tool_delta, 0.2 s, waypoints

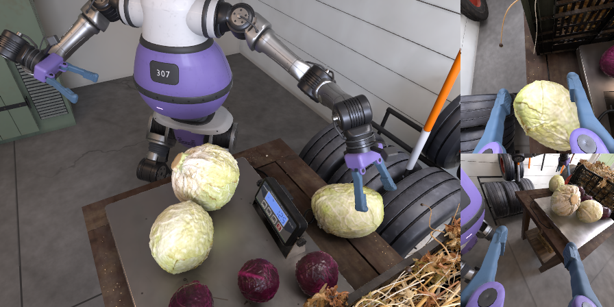R -414 475 800, 86 49 -15, -19 2 -98, 100. L 362 567 483, 35 79 -51, -81 -2 -59, 100. Camera 739, 2 67 74, 100 -2 0

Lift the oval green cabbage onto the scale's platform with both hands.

R500500500 L503494503502500500500
